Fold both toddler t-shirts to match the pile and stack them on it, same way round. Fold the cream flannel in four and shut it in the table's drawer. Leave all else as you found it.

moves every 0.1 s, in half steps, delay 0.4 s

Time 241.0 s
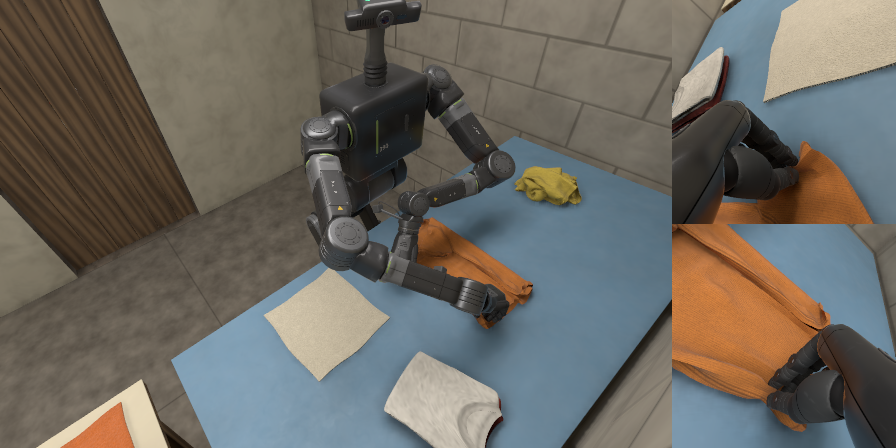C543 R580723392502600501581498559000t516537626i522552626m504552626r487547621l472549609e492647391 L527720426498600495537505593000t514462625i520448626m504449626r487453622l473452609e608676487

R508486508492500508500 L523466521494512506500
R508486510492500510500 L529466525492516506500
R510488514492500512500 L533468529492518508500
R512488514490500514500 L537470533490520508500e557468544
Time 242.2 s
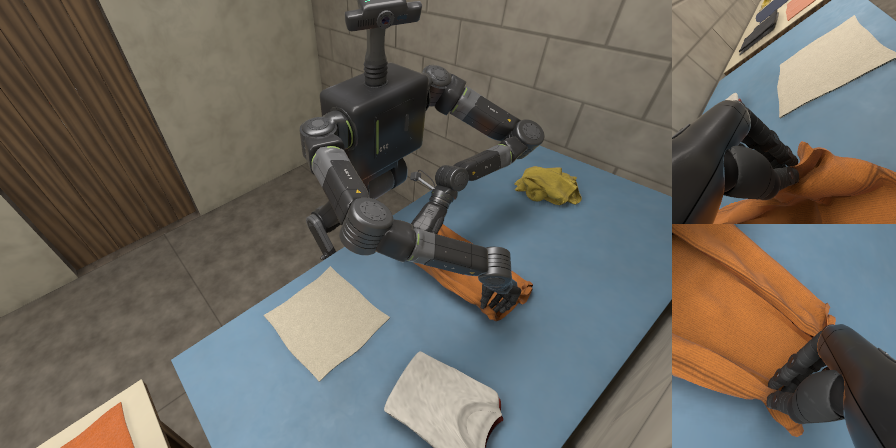C543 R585718395479596485578526557000t516537626i522552626m504552626r487547621l472549609e507636393 L544704440480597483562526574000t514462625i520448626m504449626r487453622l473452609e634661510

R508498508492500510500 L523502521492516508500e518408487
R504500506494500508500 L509504518494514506500
R504500506492498508500 L518508515494512504500e486352420
R504500506492500508500 L533512519494512504500e469356415
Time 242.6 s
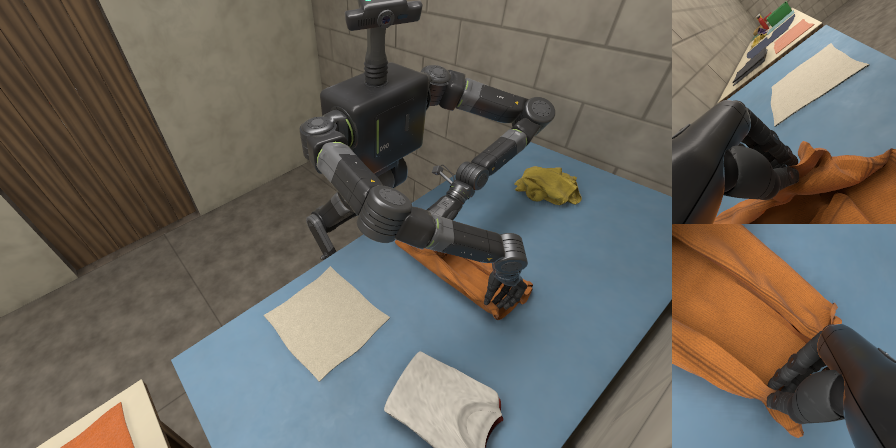C543 R587717398468592477574540554000t516537626i522552626m504552626r487547621l472549609e516632397 L552704447469593479571537560000t514461625i520448626m504449626r487453622l473452609e642647519

R508502508490500510500 L537514525494514504500e472404445
R508504508492500510500 L529520527494516506500e487470478
R508502512492500510500 L525522525494514506500e502510504
R504506510494500508500 L521528523496512506500e508524512
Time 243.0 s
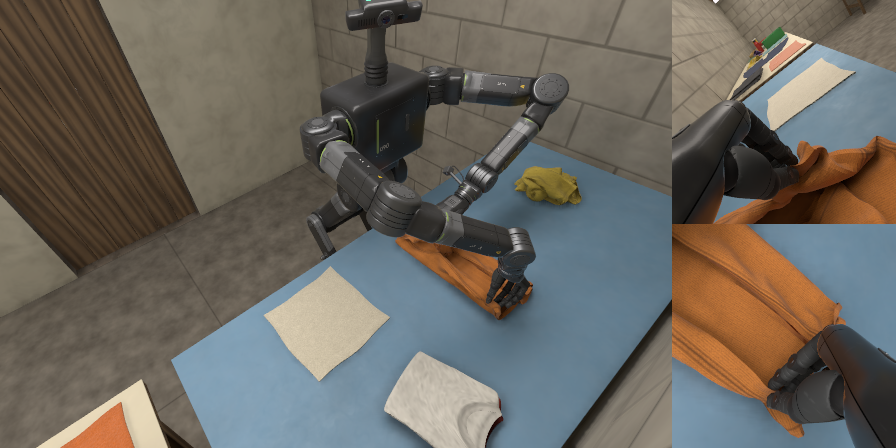C543 R589718398462589473571547552000t516537626i522552626m504552626r487547621l472549609e521631400 L557706450464590477574543552000t514461625i520448626m504449626r487453622l473452609e641622507

R504502506494500506500 L515524518496510504500e506526510
R502504504496500504500 L508524512496508502500e504524506
R500508502498500504500 L506524508498506502500e504526506
R500506502498500502500 L504522504e502522502
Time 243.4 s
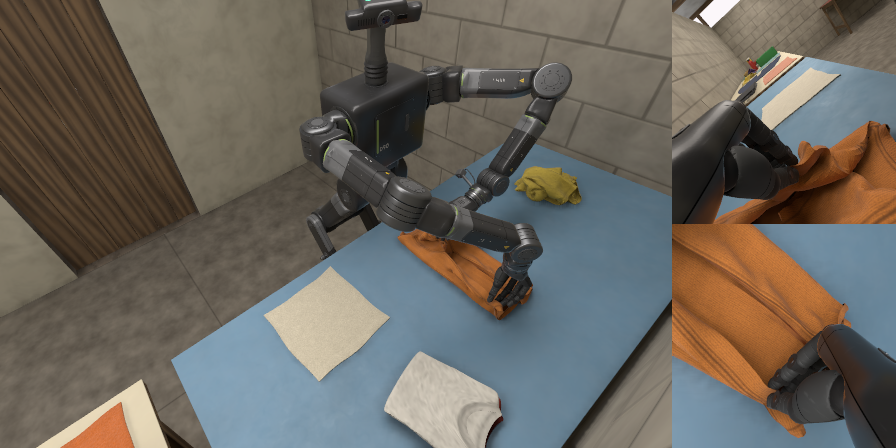C543 R590719400456584468568554550000t516537626i522552626m504552626r487547621l472549609e526632404 L562710455458588478576548543000t514461625i520448626m504449626r487453622l473452609e640621506

R498504502e502514502 L502520504500502500500e502524502
R498500500e498514500 L500518502e504522502
R498502500e498514500 L500514502e502520506
Re498510500 L498508500
